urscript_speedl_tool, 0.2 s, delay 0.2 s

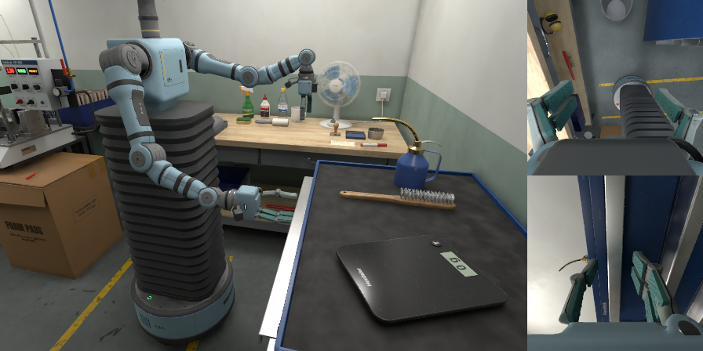R 69 424 706, 97 0 -24, 0 100 0, 56. L 169 305 1248, 0 100 0, -24 0 -97, 120. Camera 1339, 0 42 91, 100 1 0

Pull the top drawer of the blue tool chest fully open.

speedl(in_tool([-0.001, 0.001, 0.037, 0.00, 0.00, 0.00]), a=5) # right
rq_move(137) # right
speedl(in_tool([0.000, 0.000, 0.000, 0.00, 0.00, 0.00]), a=5) # left
rq_move(0) # left
